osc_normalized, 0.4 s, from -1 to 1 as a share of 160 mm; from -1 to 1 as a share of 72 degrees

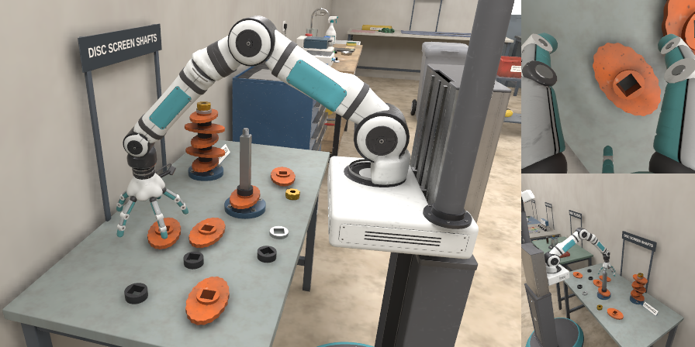R 670 -78 63, 2 -12 -99, -11 99 -12, 158, tips 0 -104 138, 98 -32 138, 61 84 138, -61 83 139, -98 -32 138. Base. Camera 216 965 703, 11 -91 -41, -99 -14 2

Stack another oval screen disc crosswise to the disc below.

[-0.090, -0.302, 0.010, 0.002, -0.026, 0.039, -1.00, 0.000, 0.000, 0.000, 0.000, 0.000, 0.000, 0.000, 0.000, 0.000, 0.000, 0.000, 0.000, 0.000, 0.000, 0.000, 0.000, 0.000, 0.000]
